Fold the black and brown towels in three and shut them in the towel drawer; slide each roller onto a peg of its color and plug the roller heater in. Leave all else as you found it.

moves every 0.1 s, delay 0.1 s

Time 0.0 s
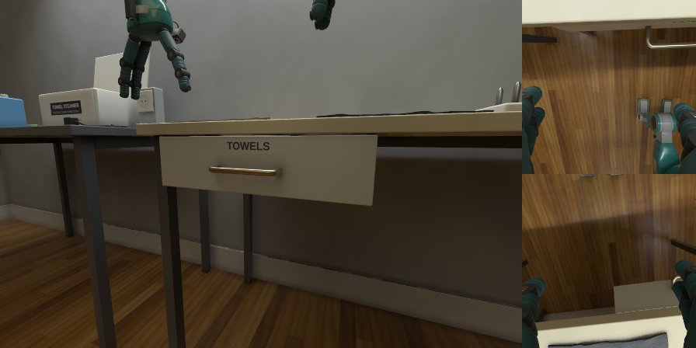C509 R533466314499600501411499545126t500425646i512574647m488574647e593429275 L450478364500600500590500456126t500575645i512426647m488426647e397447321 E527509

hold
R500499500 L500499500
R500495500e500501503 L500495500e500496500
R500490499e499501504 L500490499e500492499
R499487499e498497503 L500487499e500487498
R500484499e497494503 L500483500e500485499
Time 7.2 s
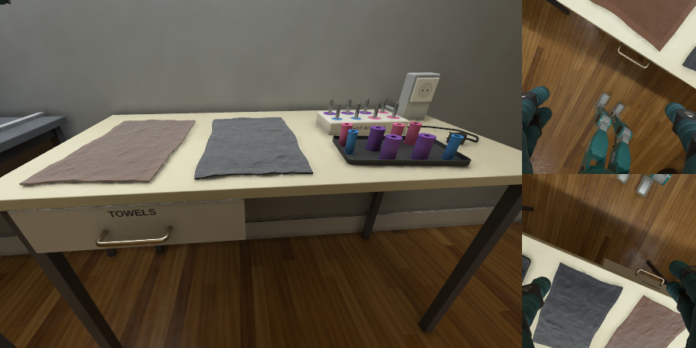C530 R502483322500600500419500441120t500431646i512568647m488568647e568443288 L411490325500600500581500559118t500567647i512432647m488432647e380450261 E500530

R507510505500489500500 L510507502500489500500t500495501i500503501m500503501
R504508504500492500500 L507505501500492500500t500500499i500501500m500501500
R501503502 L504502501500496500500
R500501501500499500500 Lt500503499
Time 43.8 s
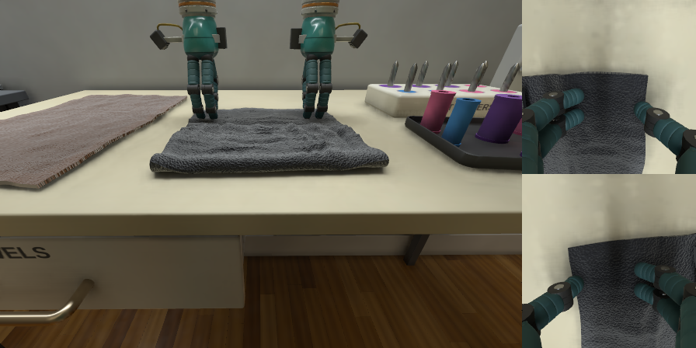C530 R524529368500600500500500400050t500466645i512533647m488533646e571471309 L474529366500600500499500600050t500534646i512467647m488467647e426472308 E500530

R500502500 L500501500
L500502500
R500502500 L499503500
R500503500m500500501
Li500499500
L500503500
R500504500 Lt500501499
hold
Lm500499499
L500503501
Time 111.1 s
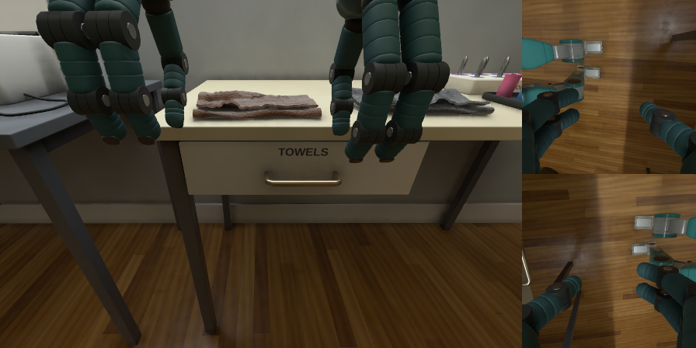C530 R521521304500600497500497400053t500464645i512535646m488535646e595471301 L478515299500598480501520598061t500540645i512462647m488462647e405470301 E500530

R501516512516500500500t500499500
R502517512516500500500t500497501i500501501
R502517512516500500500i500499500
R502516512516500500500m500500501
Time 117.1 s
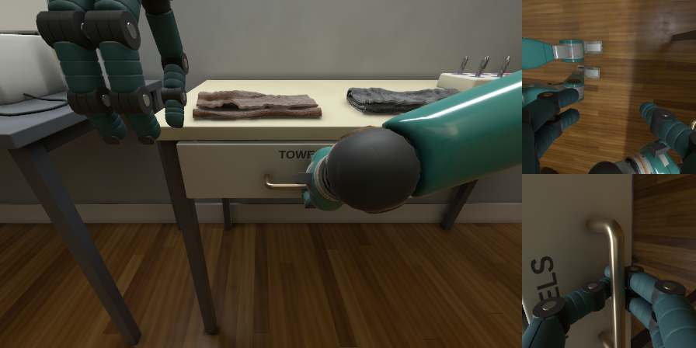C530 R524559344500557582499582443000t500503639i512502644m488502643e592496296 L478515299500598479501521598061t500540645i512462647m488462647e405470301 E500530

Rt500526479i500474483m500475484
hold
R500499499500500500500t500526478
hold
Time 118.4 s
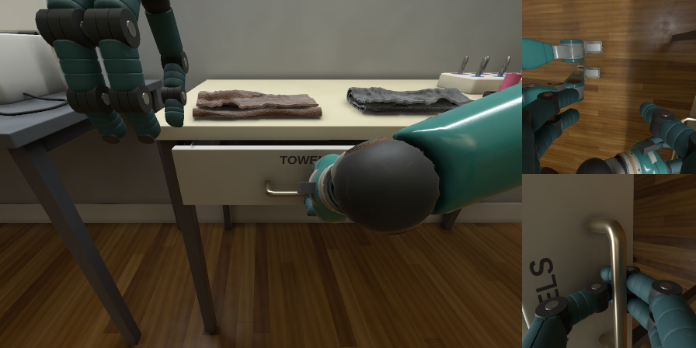C530 R524560337501557582499582443000t500504639i512500643m488500642e593499295 L478515299500598479501521598061t500540645i512462647m488462647e405470301 E500530

R500498475
R500498475
R499498475499499500500
R499498475
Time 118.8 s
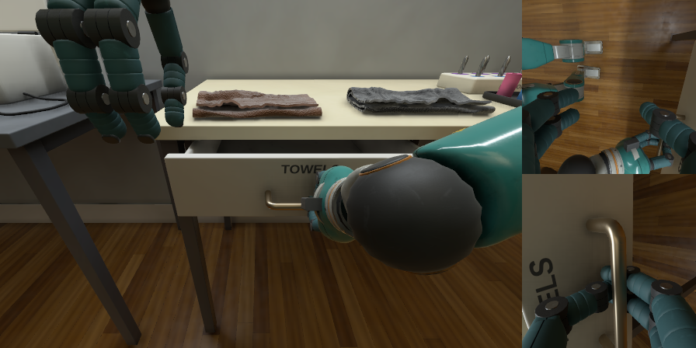C530 R524560329500557582499582443000t500504639i512500643m488500642e593501294 L478515299500598479501521598061t500540645i512462647m488462647e405470301 E500530

R499498474
R499498474499500500500
R499498475
R499498475e496506499
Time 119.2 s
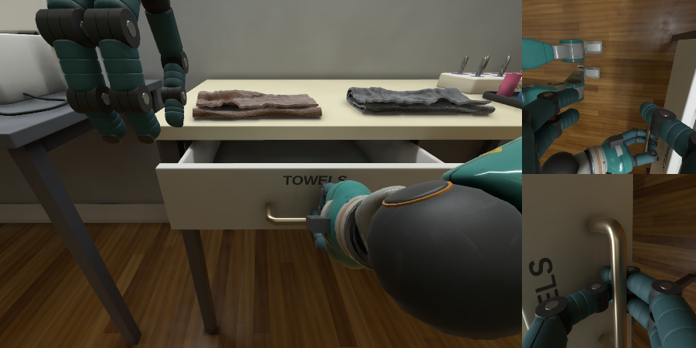C530 R524560320500558582500582442000t500504639i512500643m488500642e592505292 L478515299500598479501521598061t500540645i512462647m488462647e405470301 E500530

R499498475
R499498475
R499498474
R499498475498500500500
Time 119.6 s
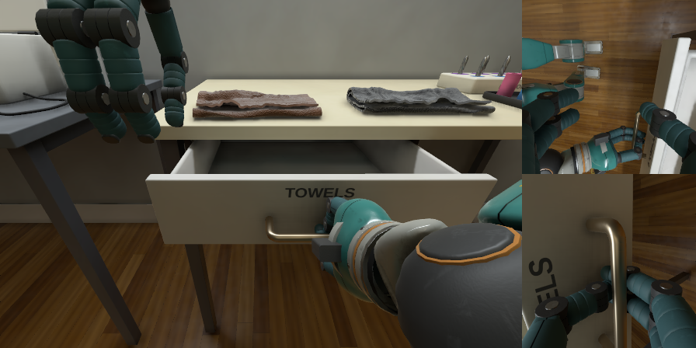C530 R524560311500558582500582442000t500504639i512500643m488500642e591508291 L478515299500598479501521598061t500540645i512462647m488462647e405470301 E500530

R499498479
R499498484
R499498489
hold
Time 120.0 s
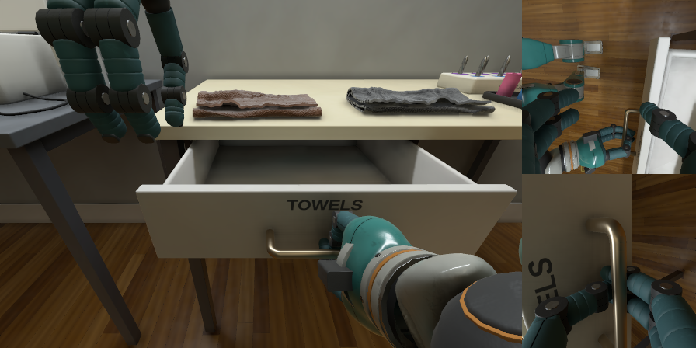C530 R524560306501559581499581441000t500504639i512500643m488500642e590510290 L478515299500598479501521598061t500540645i512462647m488462647e405470301 E500530

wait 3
B499500500
B497500500
B496500500
B494500500
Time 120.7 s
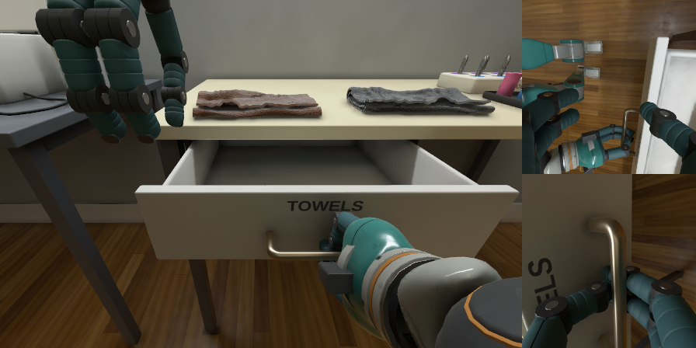C530 R524560306501559581499581441000t500504639i512500643m488500642e590510289 L478515299500598479501521598061t500540645i512462647m488462647e405470301 E500530

B493500500
B492500500
B491500500
B491500500
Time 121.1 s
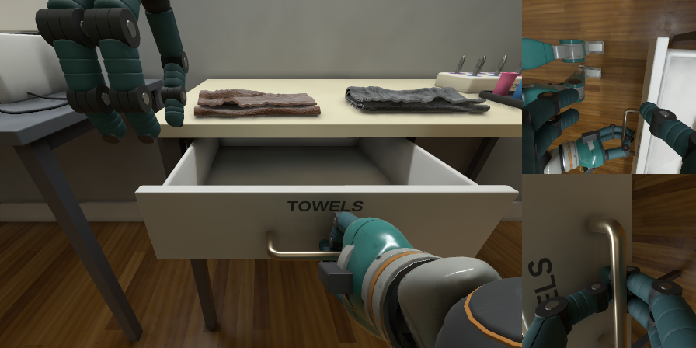C530 R524560306501559581499581441000t500504639i512500643m488500642e590510289 L478515299500598479501521598061t500540645i512462647m488462647e405470301 E500530

B490500500
B490500500
B490500500
B490500500
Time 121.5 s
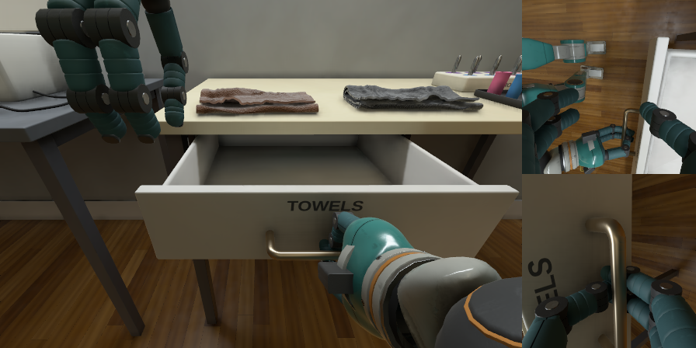C530 R524560306501559581499581441000t500504639i512500643m488500642e590510289 L478515299500598479501521598061t500540645i512462647m488462647e405470301 E500530

B490500500
B490500500
B491500500
B492500500
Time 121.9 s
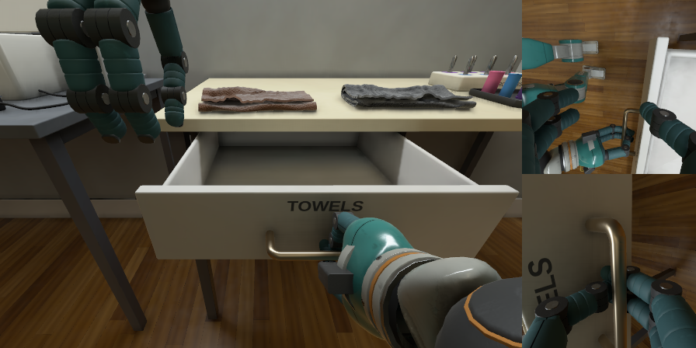C530 R524560306501559581499581441000t500504639i512500643m488500642e590510289 L478515299500598479501521598061t500540645i512462647m488462647e405470301 E500530

B494500500
B495500500
B496500500
hold
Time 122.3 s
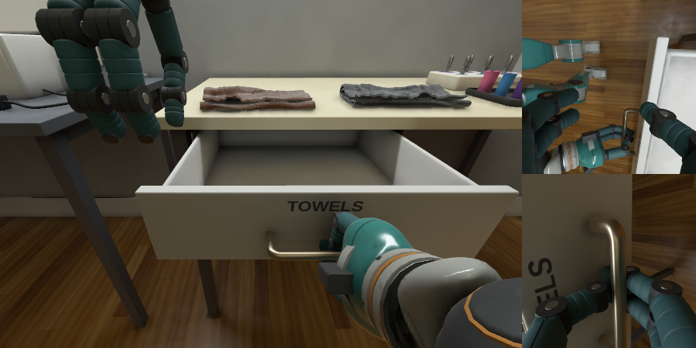C530 R524560306501559581499581441000t500504639i512500643m488500642e590510290 L478515299500598479501521598061t500540645i512462647m488462647e405470301 E500530

B499500500
hold
B498500500
B496500500
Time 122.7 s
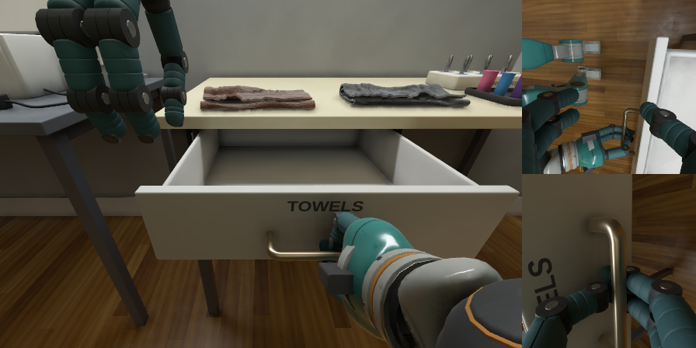C530 R524560306501559581499581441000t500504639i512500643m488500642e590510290 L478515299500598479501521598061t500540645i512462647m488462647e405470301 E500530

R499498495500499500500 B495500500
B494500500
R499498495 B493500500
B492500500
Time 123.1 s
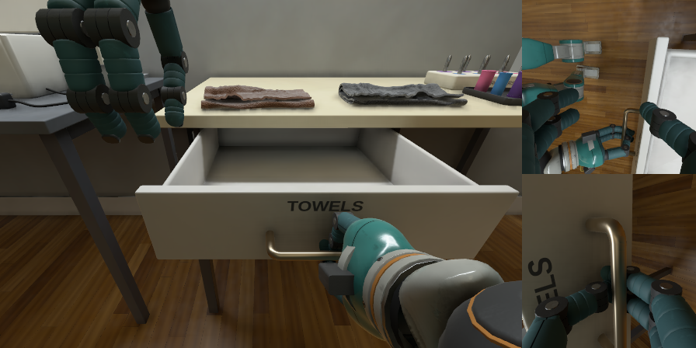C530 R524560306500558581500581442000t500504639i512500643m488500642e590510290 L478515299500598479501521598061t500540645i512462647m488462647e405470301 E500530

B491500500
B490500500
B489500500
B490500500
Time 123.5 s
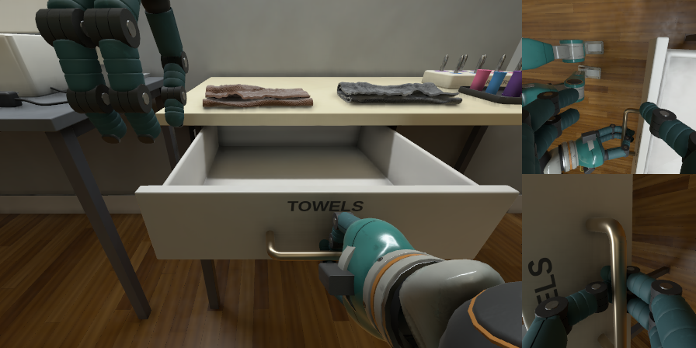C530 R524560306500558581500581442000t500504639i512500643m488500642e590510290 L478515299500598479501521598061t500540645i512462647m488462647e405470301 E500530

B490500500
B490500500
B490500500
B491500500
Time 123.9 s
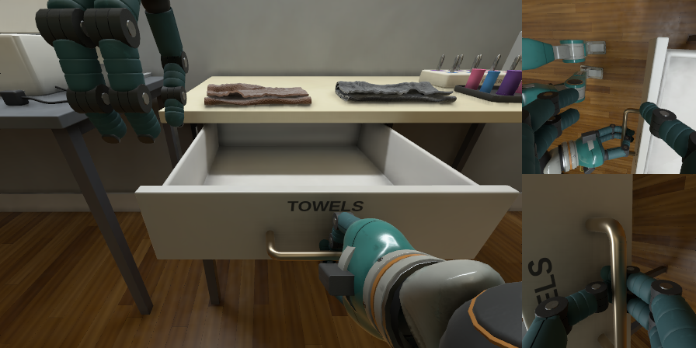C530 R524560306500558581500581442000t500504639i512500643m488500642e590510290 L478515299500598479501521598061t500540645i512462647m488462647e405470301 E500530

B492500500
B493500500
B494500500
B496500500
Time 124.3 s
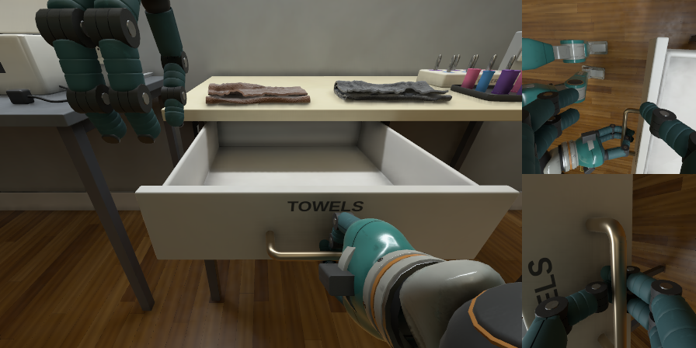C530 R524560306500558581500581442000t500504639i512500643m488500642e590510290 L478515299500598479501521598061t500540645i512462647m488462647e405470301 E500530

B497500500
hold
hold
B499500500
B497500500
